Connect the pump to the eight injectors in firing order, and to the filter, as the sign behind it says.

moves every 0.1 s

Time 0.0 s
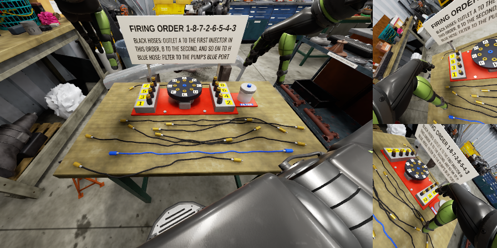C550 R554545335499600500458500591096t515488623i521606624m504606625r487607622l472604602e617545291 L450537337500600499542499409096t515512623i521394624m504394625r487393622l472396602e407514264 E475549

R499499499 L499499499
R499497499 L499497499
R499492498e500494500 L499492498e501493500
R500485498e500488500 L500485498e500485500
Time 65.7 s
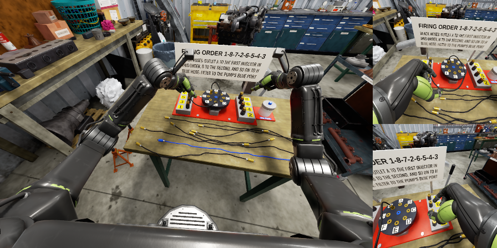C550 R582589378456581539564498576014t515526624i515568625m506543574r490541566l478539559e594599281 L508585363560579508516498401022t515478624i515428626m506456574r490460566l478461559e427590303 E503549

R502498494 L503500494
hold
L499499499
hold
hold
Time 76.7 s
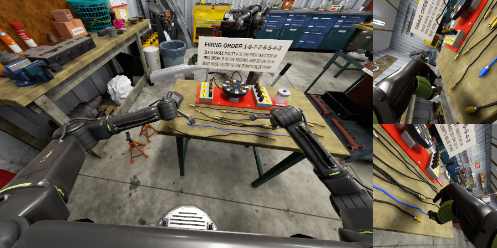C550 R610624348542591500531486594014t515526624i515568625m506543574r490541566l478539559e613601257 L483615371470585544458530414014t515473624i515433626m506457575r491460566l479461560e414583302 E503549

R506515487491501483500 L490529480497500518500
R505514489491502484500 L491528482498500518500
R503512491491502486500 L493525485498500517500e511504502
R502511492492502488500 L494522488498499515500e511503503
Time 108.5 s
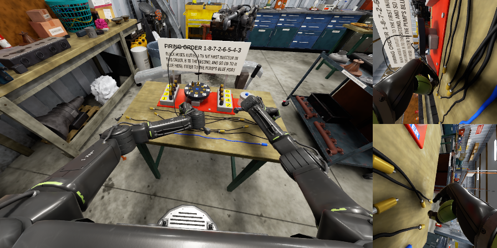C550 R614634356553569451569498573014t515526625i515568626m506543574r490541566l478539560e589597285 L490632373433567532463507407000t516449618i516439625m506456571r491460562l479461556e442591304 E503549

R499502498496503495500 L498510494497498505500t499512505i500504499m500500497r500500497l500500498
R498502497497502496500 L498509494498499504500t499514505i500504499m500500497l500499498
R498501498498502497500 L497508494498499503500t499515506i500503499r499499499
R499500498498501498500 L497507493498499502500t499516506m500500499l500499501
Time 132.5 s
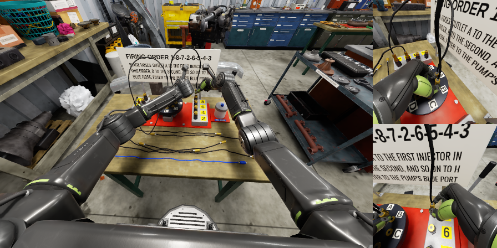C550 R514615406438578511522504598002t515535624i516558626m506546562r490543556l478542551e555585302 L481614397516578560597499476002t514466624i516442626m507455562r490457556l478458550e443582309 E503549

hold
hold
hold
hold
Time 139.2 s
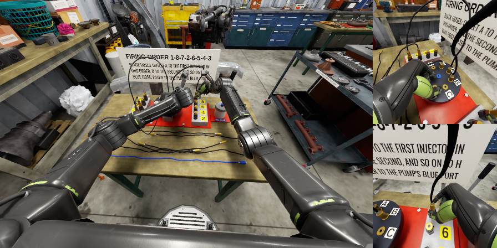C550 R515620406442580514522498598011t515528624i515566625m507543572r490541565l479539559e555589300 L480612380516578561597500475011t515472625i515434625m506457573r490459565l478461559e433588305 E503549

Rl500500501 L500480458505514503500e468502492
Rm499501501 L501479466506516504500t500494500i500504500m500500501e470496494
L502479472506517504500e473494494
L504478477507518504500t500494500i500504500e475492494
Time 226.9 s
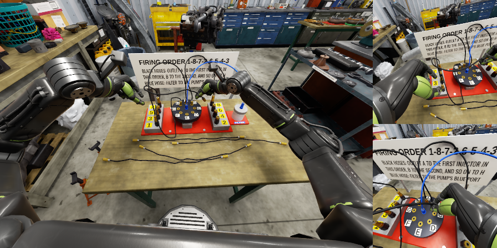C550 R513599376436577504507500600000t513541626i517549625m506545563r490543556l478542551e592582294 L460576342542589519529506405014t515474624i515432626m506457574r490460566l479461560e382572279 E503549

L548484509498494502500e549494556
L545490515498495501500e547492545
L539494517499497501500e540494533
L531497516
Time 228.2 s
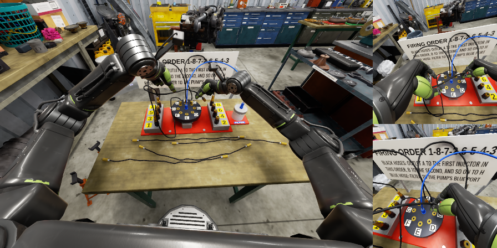C550 R513599376436577504507500600000t513541626i517549625m506545563r490543556l478542551e592582294 L486572355539590519535505407014t515474624i515432626m506457574r490460566l479461560e411568305 E503549

hold
L499500499
R499498499
L499499499
hold
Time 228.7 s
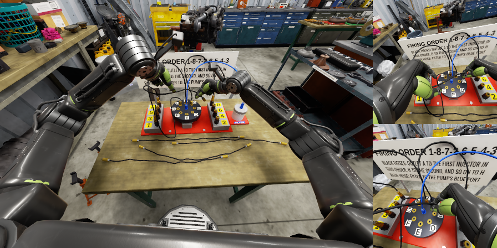C550 R513598376436577504507500600000t513541626i517549625m506545563r490543556l478542551e592582294 L485572355539590519535505407014t515474624i515432626m506457574r490460566l479461560e411568305 E503549

hold
hold
Rt503520492i503482492 L504501502
Rt504524491i504478490 L507504504
Rt504525490 L508508504
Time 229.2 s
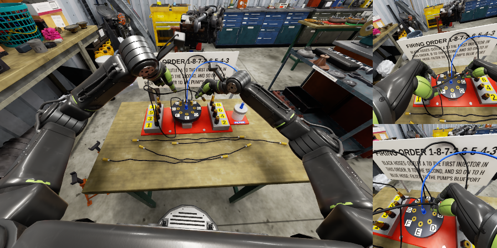C550 R513598376436577504507500600000t512542625i518549625m506545563r490543556l478542551e592582294 L487573356539590519535505407014t515474624i515432626m506457574r490460566l479461560e412569306 E503549

Ri504478489 L507511503t500495500i500506500
L505511502
L503508501t500498500i500502500
L502505500t501493498i501507498m500500499r500500499l500500499
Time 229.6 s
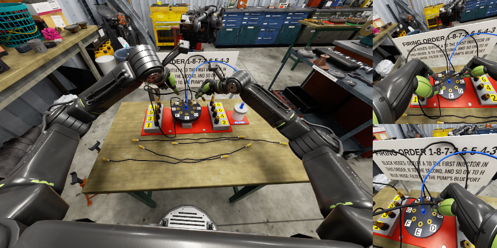C550 R513598376436577504507500600000t511542625i517549625m506545563r490543556l478542551e592582294 L489578358539590519535505407008t515470624i515437626m506457574r490460566l479461560e413571306 E503549

L502503499t500499500i500501500m500500501r499500500l501500500
Ll501500500
Ll500500501
Lt499496500i500505500
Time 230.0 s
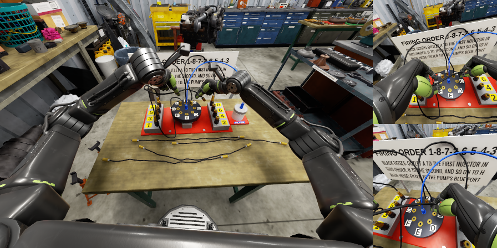C550 R513598376436577504507500600000t511542625i517549625m506545563r490543556l478542551e592582294 L490579358539590519535505407006t515468624i516438626m506457575r490460566l479461560e414572306 E503549

Lt500495500
Lt500495500i501506500
Lt500496500i501506500r501500500
Lt500496500i501505500
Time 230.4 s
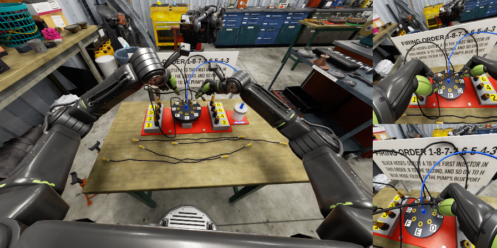C550 R513598376436577504507500600000t511542625i517549625m506545563r490543556l478542551e592582294 L490579358539590519535505407000t515463625i516444626m506457575r490460566l478461560e414572306 E503549

Lt500495500i501506499
Lt500494499i501507498
Lt500492499
Lt500494499i500504499l500500499
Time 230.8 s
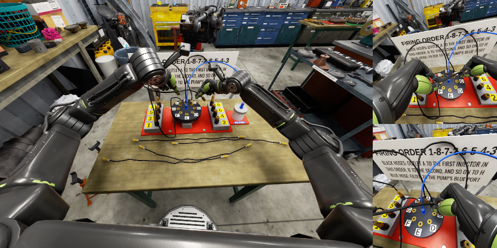C550 R513598376436577504507500600000t511542625i517549625m506545563r490543556l478542551e592582294 L490579358539590519535505407000t515462625i516445626m506457575r490460566l479461560e414572306 E503549

Lt501488496i502511496m500500498r500500498l500500498
Lt502481493i504520493m500500497r500500497l501500497
Lt502476490i504525489m500500497
Lm500500497r500500497l501499497
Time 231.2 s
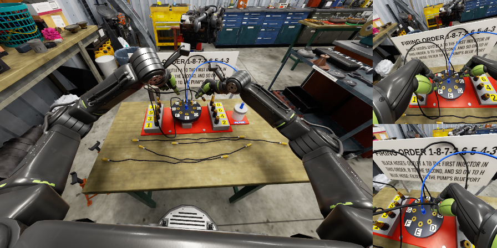C550 R513598376436577504507500600000t511542625i517549625m506545563r490543556l478542551e592582294 L490579358539590519535505407000t515462625i516446626m506457572r491460564l479461557e414572306 E503549

Lm500500497r500500497
Lm500500497l500500498
Lm500500497r499500497l500500498
Lm500500497l500500498
Ri504479490 Lm500500497r500500497l500499498
Rt505514495i502488495m500499503r500500502l500500501 Lm500500497r500499497l500499498
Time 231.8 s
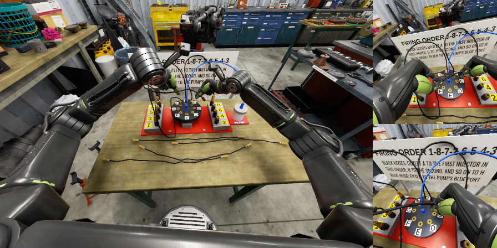C550 R513598376436577504507500600000t511542625i517549625m506545563r490543556l478542551e592582294 L490579358539590519535505407000t516462625i518446626m506457567r490460559l479460554e414572306 E503549

Rt504496499i499509501m500498507r500498506l500499503 Lm500500497l500499498
Rt503482500i498520502m500499507l501497506 Lm500499498
Rt503483500i498518500m500500506r500498508l501498507 Lm500499498r500499499l500499499
Rt501485500i499515500m500500505 Ll500499499
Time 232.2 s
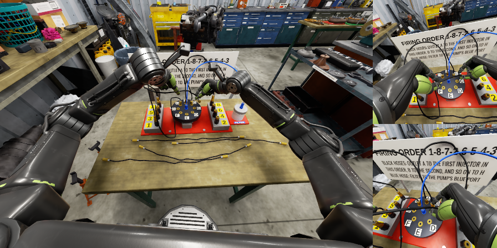C550 R513598376436577504507500600009t514529625i515564626m506544570r490540562l478539557e592582294 L490579358539590519535505407000t516462625i518446626m506456564r490459557l478459552e414572306 E503549

Rr500499503 Lm500499499r500499499
Rm500500502r500500501 Lr499499499
Rm500500501 Lr499498499
Rm500500501
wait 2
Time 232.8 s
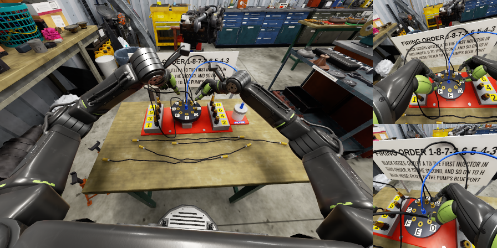C550 R513598376436577504507500600019t515523625i515571626m506543574r490540566l479539559e592582294 L490579358539590519535505407000t516462625i518446626m506455563r490457556l478458551e414572306 E503549

hold
R504493499
R509487499 L500498499
R515482497 L500496499
R520482495 L501494499
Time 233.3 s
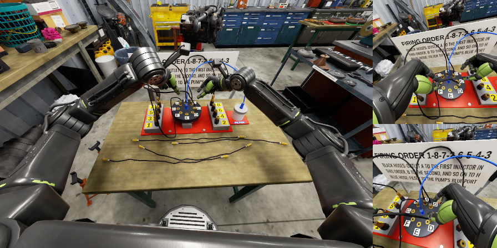C550 R515595376436577504507500600019t515523625i515571626m506543574r490540566l479539559e594580293 L490579358539590519535505407000t516462625i518446626m506455563r490457556l478458551e414572306 E503549

R525488492 L502491499
R526495489 L502488498
R523499489 L502487498
R517500491 L501487499
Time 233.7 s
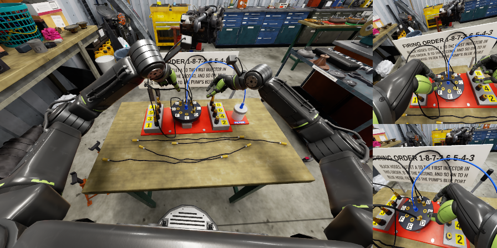C550 R526591373436577505507500600019t515523625i515571626m506543574r490540566l479539559e602579288 L490575358539590519535505407000t516462625i518446626m506455563r490457556l478458551e415569307 E503549

R512500494 L500489499
R509500495 L500492499
hold
R501499498
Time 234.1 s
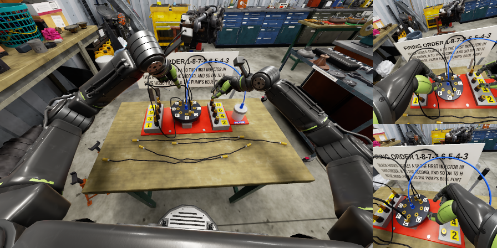C550 R531592371436577505507500600019t515523625i515571626m506543574r490540566l479539559e605579285 L491571358538590519535505407000t516462625i518446626m506455563r490457556l478458551e416568308 E503549

hold
hold
hold
hold
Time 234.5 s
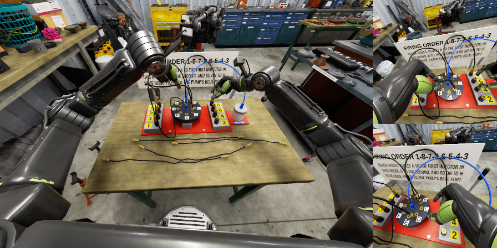C550 R531592370436577504507500600019t515523625i515571626m506543574r490540566l479539559e605579285 L491571358539590519535505407000t516462625i518446626m506455563r490457556l478458551e416568308 E503549

hold
hold
hold
hold
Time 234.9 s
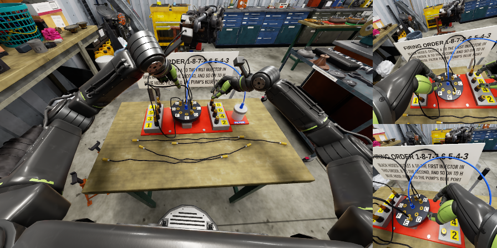C550 R531592370436577504507500600019t515523625i515571626m506543574r490540566l479539559e605579285 L491571358538590519535505407000t516462625i518446626m506455563r490457556l478458551e416568308 E503549

hold
hold
hold
hold
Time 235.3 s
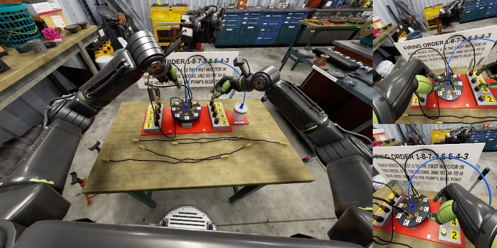C550 R531592370436577504507500600019t515523625i515571626m506543574r490540566l479539559e605579285 L491571358538590519535505407000t516462625i518446626m506455563r490457556l478458551e416568308 E503549

hold
hold
hold
hold
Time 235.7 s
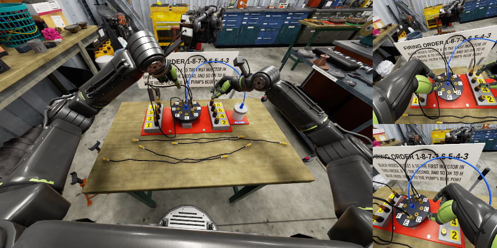C550 R531592370436577504507500600019t515523625i515571626m506543574r490540566l479539559e605579285 L491571358538590519535505407000t516462625i518446626m506455563r490457556l478458551e416568308 E503549

hold
hold
hold
hold
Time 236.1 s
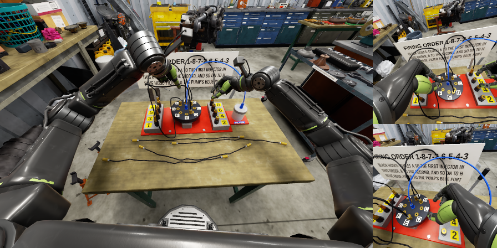C550 R531592370436577504507500600019t515523625i515571626m506543574r490540566l479539559e605579285 L491571358538590519535505407000t516462625i518446626m506455563r490457556l478458551e416568308 E503549

hold
hold
hold
hold
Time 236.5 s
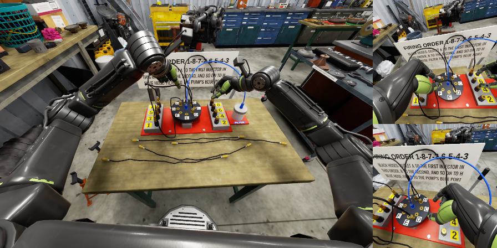C550 R531592370436577504507500600019t515523625i515571626m506543574r490540566l479539559e605579285 L491571358538590519535505407000t516462625i518446626m506455563r490457556l478458551e416568308 E503549

hold
hold
hold
hold
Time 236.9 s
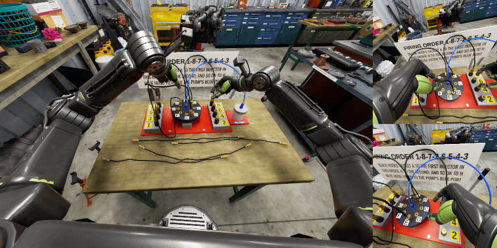C550 R531592370436577504507500600019t515523625i515571626m506543574r490540566l479539559e605579285 L491571358538590519535505407000t516462625i518446626m506455563r490457556l478458551e416568308 E503549

hold
hold
hold
hold
